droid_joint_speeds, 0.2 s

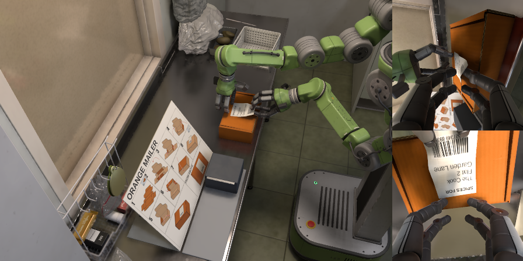R joints -24 32 42 27 44 -126 -16, 607 30 888, 2 0 -100, 10 99 0, 36, tips 19 -26 148, 18 26 148, -18 22 147, -18 -22 147. L joints -47 -41 55 90 -31 -79 76, 487 31 907, 89 12 -44, -45 4 -89, 11, tips 19 17 146, 18 -10 146, -18 -9 146, -18 15 146. Torso joints 677. Base. Camera 350 1110 1998, 23 -62 -75, -96 -29 -5

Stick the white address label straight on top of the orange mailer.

[-0.06, -0.33, 0.44, 0.10, 0.17, -0.31, 0.07, 0.69, -0.001, 0.015, -0.008, 0.000, -0.015, -0.004, 0.000, 0.000, 0.000, 0.000, 0.000, 0.000, 0.10, 0.04, 0.03, -0.01, 0.05, 0.10, -0.17, 0.92, 0.000, 0.000, 0.000, 0.000, 0.000, 0.000, 0.000, -0.006, 0.001, 0.000, 0.000, 0.000, 0.001, 0.000, 0.000, 0.00]
